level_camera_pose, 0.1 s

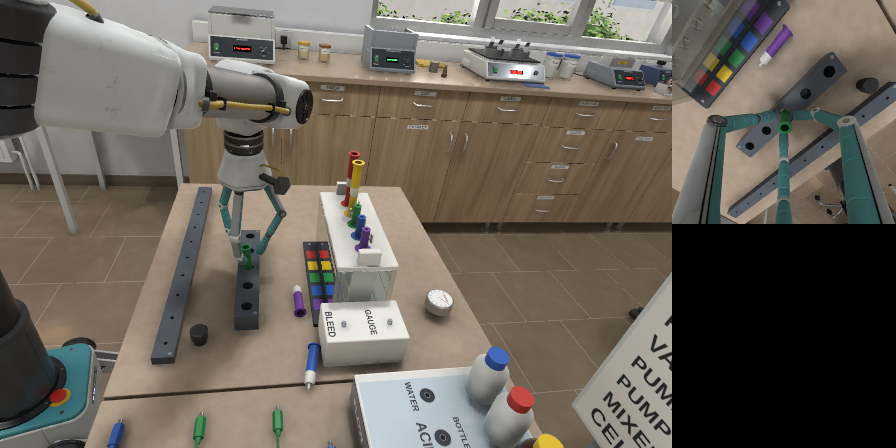R -118 457 571, 0 100 0, -92 0 -40, 30, tips 0 -22 199, 19 11 199, -19 10 199. Base. Camera 526, 6 55 83, 100 -10 0
R470614393500600500408500460030t500500500i500500500m500500500 B500500500

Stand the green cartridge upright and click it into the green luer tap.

R470614393500600500408500460022t500504500i496498500m504498500
